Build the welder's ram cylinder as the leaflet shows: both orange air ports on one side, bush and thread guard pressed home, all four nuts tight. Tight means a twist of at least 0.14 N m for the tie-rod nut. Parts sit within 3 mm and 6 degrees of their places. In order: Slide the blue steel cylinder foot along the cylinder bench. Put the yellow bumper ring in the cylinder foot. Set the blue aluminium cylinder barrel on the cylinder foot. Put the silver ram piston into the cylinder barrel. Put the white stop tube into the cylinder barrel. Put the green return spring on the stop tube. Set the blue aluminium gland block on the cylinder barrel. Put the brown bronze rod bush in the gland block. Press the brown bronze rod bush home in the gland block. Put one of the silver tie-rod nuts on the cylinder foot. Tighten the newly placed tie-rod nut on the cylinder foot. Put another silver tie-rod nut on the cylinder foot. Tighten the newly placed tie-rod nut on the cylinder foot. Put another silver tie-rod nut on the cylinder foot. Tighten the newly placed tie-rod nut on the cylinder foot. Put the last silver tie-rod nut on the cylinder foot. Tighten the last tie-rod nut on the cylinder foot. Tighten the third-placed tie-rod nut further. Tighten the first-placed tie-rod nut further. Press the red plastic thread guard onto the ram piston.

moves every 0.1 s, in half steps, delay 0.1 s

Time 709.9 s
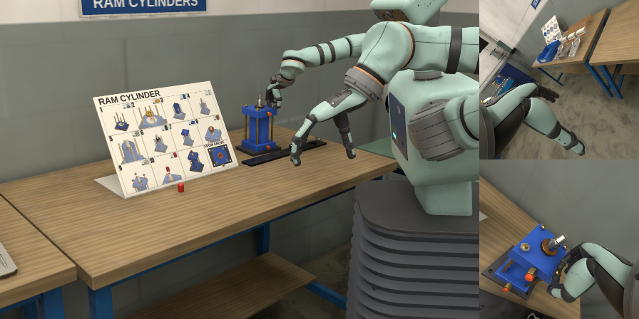C519 R530605688500600500453500588005t515526590i515550592m505537562e613546682 L536567447500600500596500527081t513510603i518411604m503410605e630527436

R502500498500522500500t502519489i504483488
R502500498500528500500t502517490m500500497
R502500498500530500500t502518490i501482488m500500497
R504500497500532500500
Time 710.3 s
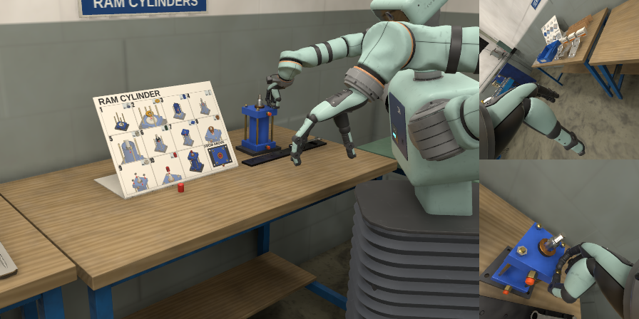C519 R530605688500600500469500595002t513528590i516549591m505537558e609545682 L536567447500600500596500527081t513510603i518411604m503410605e631527436

R506500499500534500500t505518489m500500497
R506500499500534500500t506518489
R506500499500534500500
R506500499500532500500i503481487m500500498
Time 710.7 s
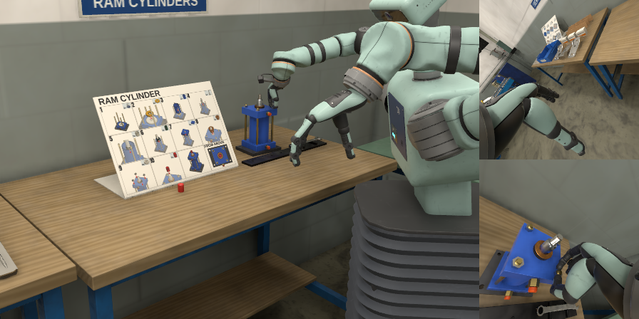C519 R530605688499600500493500600002t510528590i516550592m505537555e603544681 L535567447500600500596500527081t513510603i518411604m503410605e631527436

R508500499500528498500e473490493
R508500499500518498500
Rt509519488m500501499
hold
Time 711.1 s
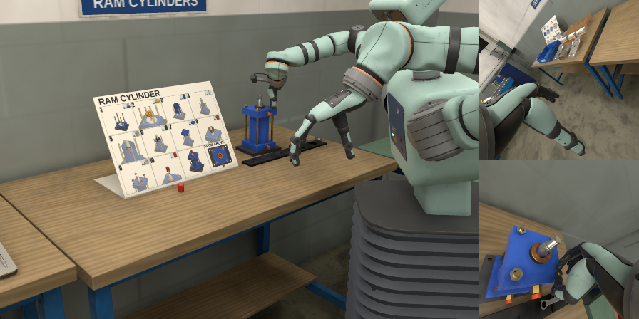C519 R529605688500600500508500600002t510528590i516549592m505537554e599543680 L535567447500600500596500527081t513510603i518411604m503410605e631527436

hold
R508498499t505510495i501490494
R508496499t499500500i500499500m500499500
Rt500499500i500501500
Rt500498500i500502500
Rt500497500i500502500
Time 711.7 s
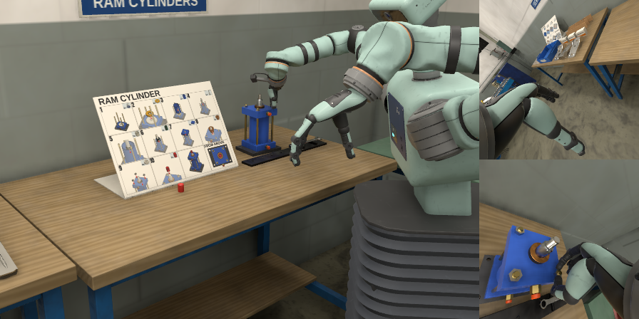C519 R530605688500600500509500600004t509527590i516550592m505537553e600543680 L536567447500600500596500527081t513510603i518411604m503410605e631527436

Rt500497500i500503500
Rt500497500i500504500
Rm500500501
Ri499502500m500500502
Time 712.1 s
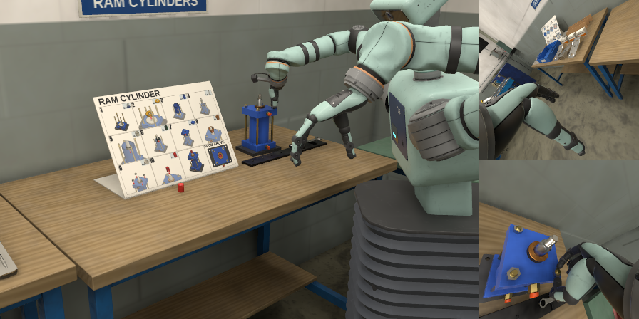C519 R530605688500600500509500600009t510524590i516554592m505537553e599543680 L536567447500600500596500527081t513510603i518411604m503410605e631527436

hold
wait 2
R502496498
hold
Rt502500500m500500502
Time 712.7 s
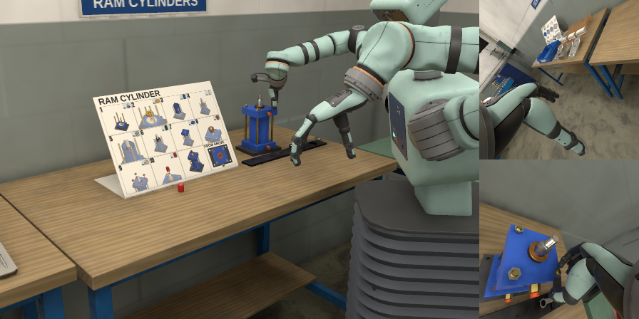C519 R530605688500600500509500600010t510524590i516555592m505537555e599543680 L536567447500600500596500527081t513510603i518411604m503410605e631527436

Rt503500501m500499504
Rt503500501i499500500m500500505
Rt503500500m500500505
R502492500t502498500i499502500
R502482500m500500502
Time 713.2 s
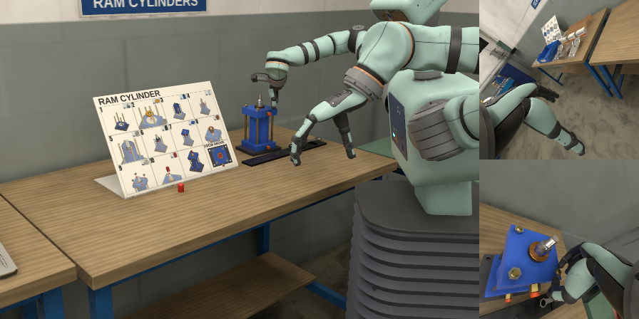C519 R530605688500600500509500600010t513524591i515555592m505537561e599543680 L536567447500600500596500527081t513510603i518411604m503410605e631527436

R502472500
R502466500m500500501
R502458500
R502448500
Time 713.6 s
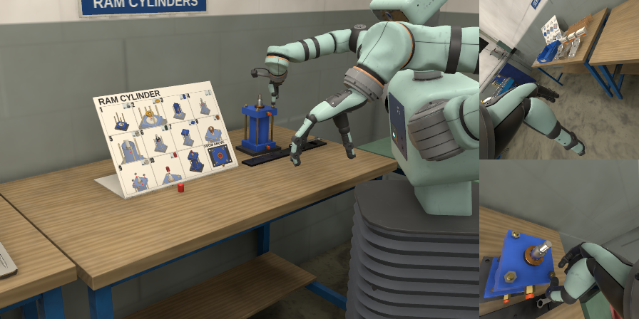C519 R530599688500600500509500600012t514522591i514557592m505537562e601542680 L536567447500600500596500527081t513510603i518411604m503410605e631527436

R502446498
R502452498
R502468500
R502484500
